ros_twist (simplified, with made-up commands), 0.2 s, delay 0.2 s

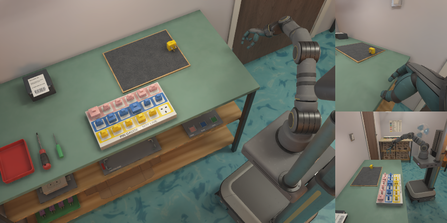R 555 -202 99, 1 61 -79, 100 -2 0, 16, tips 13 19 104, 13 60 106, 6 36 62. Base. Camera -159 811 1415, 42 -30 -85, -62 -79 -3

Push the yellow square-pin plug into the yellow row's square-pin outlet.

twist: {linear: {x: -0.001, y: -0.002, z: 0.000}, angular: {x: 0.00, y: 0.00, z: 0.00}}
gripper: {position: 0.016}
thumb: {thumb_x: 0.000, thumb_y: 0.000, thumb_z: 0.000}
index: {index_x: 0.000, index_y: 0.000, index_z: 0.000}
middle: {middle_x: 0.000, middle_y: 0.000, middle_z: 0.000}
cmd_vel: {linear: {x: 0.025, y: -0.257}, angular: {z: 0.54}}
